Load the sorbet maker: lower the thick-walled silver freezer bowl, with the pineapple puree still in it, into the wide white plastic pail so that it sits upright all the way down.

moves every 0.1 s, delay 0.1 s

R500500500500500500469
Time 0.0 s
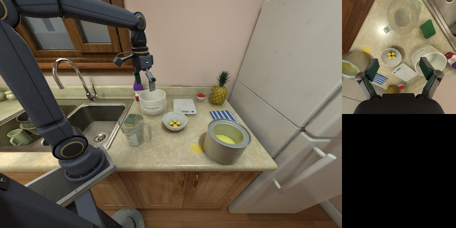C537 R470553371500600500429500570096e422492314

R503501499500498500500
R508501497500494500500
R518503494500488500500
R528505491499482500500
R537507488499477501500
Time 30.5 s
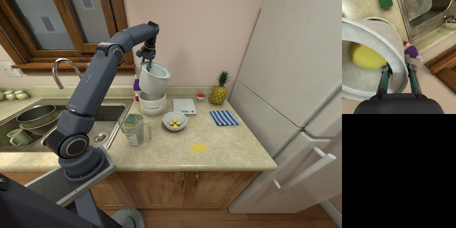C537 R457554438468593515413464534025e445520363

R498494502498502497500
hold
hold
R500495498499500496500
R500495498498500496500
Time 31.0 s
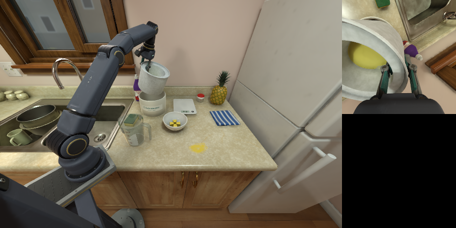C537 R457554439468593515414465536025e445521364

hold
R501495498498500497500
hold
hold
hold
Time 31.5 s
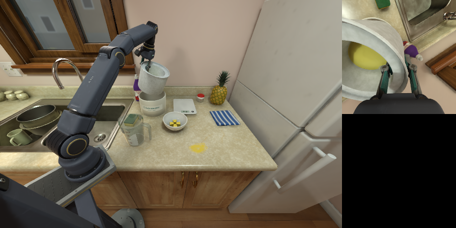C537 R457554439468594514414465536025e445522365

hold
hold
R500495496
hold
R501495497498500496500
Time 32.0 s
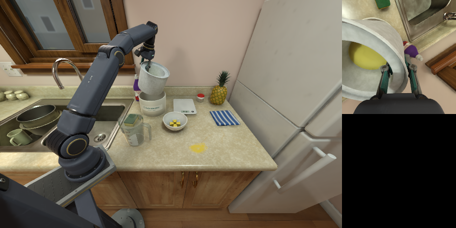C537 R456554438468594514414465536025e445521365

hold
R500495498
hold
R500498498
R500502498
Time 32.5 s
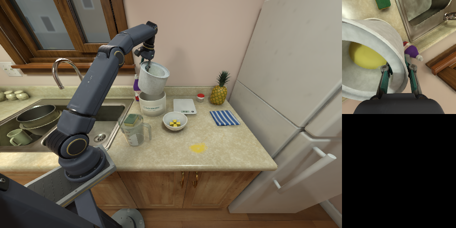C537 R456555438468594514414465536025e445521365

R500508498e494493496
R499512499e494493496
R499516499498500497500e494495498
R499517499e494497499
R500516499e495498500
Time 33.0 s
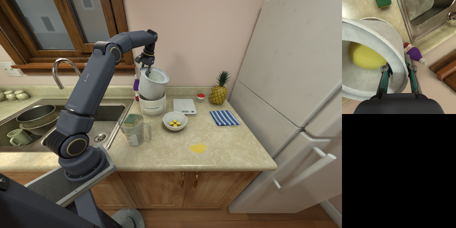C537 R456564438468594514414465536025e443518362

R500513499e496499501
R501509498e496499501
R501506498e496500501
R501502499e497500501
R500500499e497500501
